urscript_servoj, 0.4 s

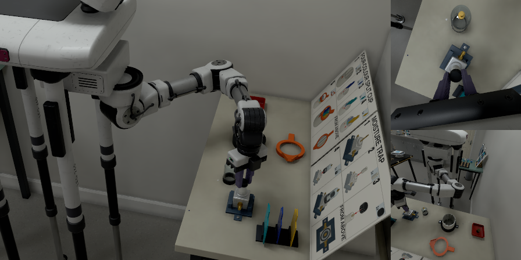R joints -49 91 78 122 -97 -100 153, 632 -82 101, 0 1 -100, 74 68 1, 26. Torso joints 616. Base. Camera 635 -1119 1037, -12 80 -59, 98 18 4
servoj([-0.8518, 1.5824, 1.3586, 2.1380, -1.6932, -1.7496, 2.6707])
rq_move(196)
set_torso([0.616])
set_base([0.000, 0.000, 0.0000])

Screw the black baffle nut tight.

servoj([-0.8544, 1.5834, 1.3620, 2.1409, -1.6936, -1.7462, 2.5517])
rq_move(163)
set_base([0.000, 0.000, -0.0004])
